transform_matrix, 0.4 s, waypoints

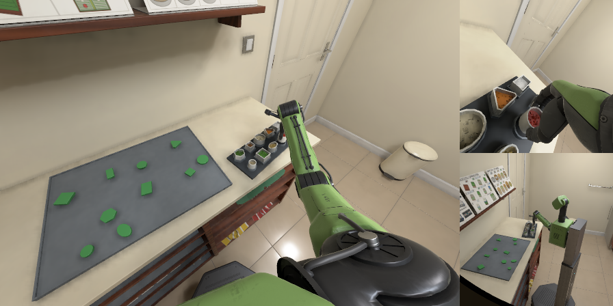R 605 -468 74, -1 -1 -100, 58 -81 0, 38, tips 15 18 124, 24 71 125, 6 71 125, -10 43 56. Base. Head -18 48. Camera 125 -25 592, 64 -21 -74, -31 -95 0
matrix: 0.811 0.584 -0.013 0.605 0.584 -0.812 -0.009 -0.468 -0.016 0.000 -1.000 0.074; gripper: 0.038; thumb: 0.015 0.018 0.124; index: 0.024 0.071 0.125; middle: 0.006 0.071 0.125; ring: -0.010 0.043 0.056
base: 0.000 0.000 0.000
head: -0.314 0.839

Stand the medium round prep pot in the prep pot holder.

matrix: 0.806 0.592 -0.013 0.605 0.592 -0.806 -0.009 -0.468 -0.016 0.000 -1.000 0.052; gripper: 0.023; thumb: 0.016 0.038 0.120; index: 0.022 0.061 0.123; middle: 0.005 0.061 0.122
head: -0.312 0.840
